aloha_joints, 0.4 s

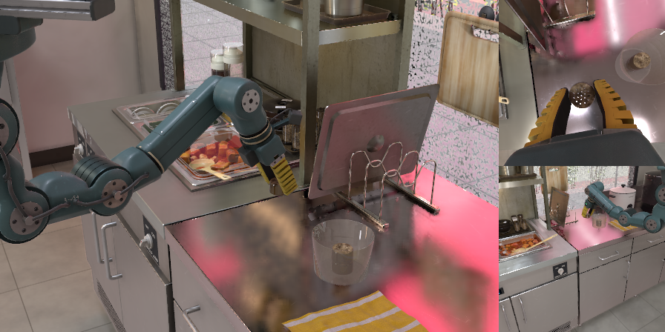R joints -58 14 58 46 -4 -93 9, 368 438 141, 29 33 -90, 74 -67 -1, 40. Torso joints 303. Base. Camera 621 -762 753, -24 88 -42, 97 25 -1
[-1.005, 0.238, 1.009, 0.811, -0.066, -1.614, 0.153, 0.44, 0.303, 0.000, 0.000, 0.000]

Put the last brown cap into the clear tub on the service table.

[-0.831, 0.371, 0.920, 0.714, -0.055, -1.562, 0.117, 0.33, 0.303, 0.000, 0.000, 0.000]
